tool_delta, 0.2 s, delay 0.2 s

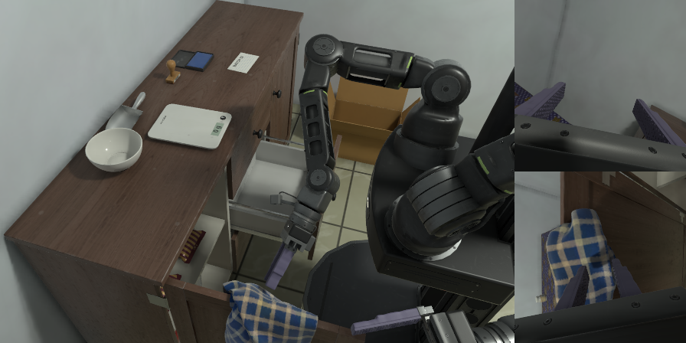R 41 862 483, -46 61 -65, -3 72 69, 39. L 163 582 187, -98 7 -16, -17 -12 98, 110. Camera 1273, 1 72 70, 100 -1 0

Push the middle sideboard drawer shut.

R502508474500500500500 L500500500
